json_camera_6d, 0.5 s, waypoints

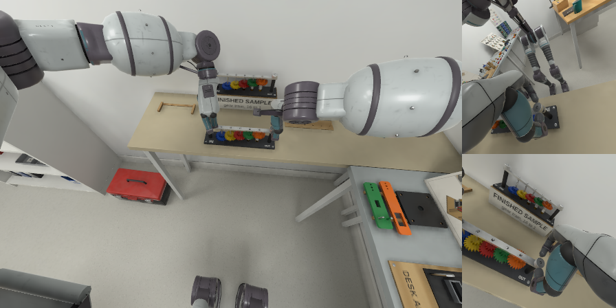R 161 -92 649, 2 55 83, 13 -83 54, 18, tips 23 30 133, 26 82 136, 8 55 82. L -82 -110 661, -1 53 85, -22 -83 51, 16, tips 24 -32 134, 26 -84 135, 9 -55 83. Base. Camera 577, 0 -54 -84
{"right": {"position": [0.161, -0.092, 0.649], "rotation": [-0.991, -0.103, 0.087, 0.134, -0.828, 0.544], "gripper": 0.018, "thumb": [0.023, 0.030, 0.133], "index": [0.026, 0.082, 0.136], "middle": [0.008, 0.055, 0.082]}, "left": {"position": [-0.082, -0.110, 0.661], "rotation": [-0.974, 0.185, -0.128, -0.224, -0.829, 0.513], "gripper": 0.016, "thumb": [0.024, -0.032, 0.134], "index": [0.026, -0.084, 0.135], "middle": [0.009, -0.055, 0.083]}, "base": [0.000, 0.000, 0.000]}

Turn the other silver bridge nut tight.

{"right": {"position": [0.159, -0.093, 0.650], "rotation": [-0.787, 0.515, -0.339, -0.617, -0.659, 0.431], "gripper": 0.016, "thumb": [0.024, 0.033, 0.133], "index": [0.025, 0.083, 0.136], "middle": [0.008, 0.054, 0.092]}, "left": {"position": [-0.083, -0.113, 0.662], "rotation": [-0.521, 0.723, -0.454, -0.853, -0.443, 0.275], "gripper": 0.015, "thumb": [0.024, -0.033, 0.134], "index": [0.026, -0.083, 0.135], "middle": [0.009, -0.055, 0.092]}, "base": [0.000, 0.000, 0.000]}
